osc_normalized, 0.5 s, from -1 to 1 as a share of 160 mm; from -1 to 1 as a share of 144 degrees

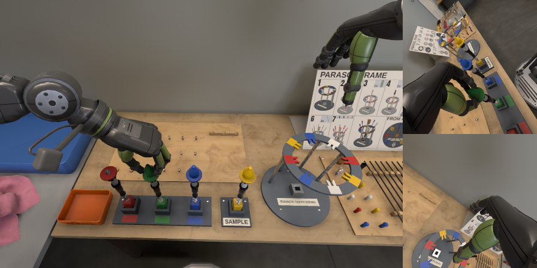R 422 -253 412, 0 0 -100, 100 0 0, 96, tips 15 -12 123, 21 106 124, 4 106 125, -13 107 122, -28 104 102. L 328 116 241, 0 0 -100, -4 100 0, 19, tips 15 -28 124, 24 -62 126, 6 -62 125, -10 -40 65, -21 -39 59. Base. Head 0 49. Camera 99 0 620, 66 0 -75, 0 -100 0

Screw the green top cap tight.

[0.002, 0.002, 0.000, 0.000, 0.000, 0.000, -1.00, 0.000, 0.000, 0.000, 0.000, 0.000, 0.000, 0.000, 0.000, 0.000, 0.000, 0.000, 0.000, 0.000, 0.000, 0.000, 0.006, 0.006, -0.002, 0.000, 0.001, -0.407, 0.94, -0.001, -0.034, -0.010, -0.005, 0.015, -0.008, 0.000, 0.015, -0.006, 0.001, 0.001, -0.023, 0.002, 0.000, -0.019, 0.000, 0.000, 0.000, 0.000, 0.000]
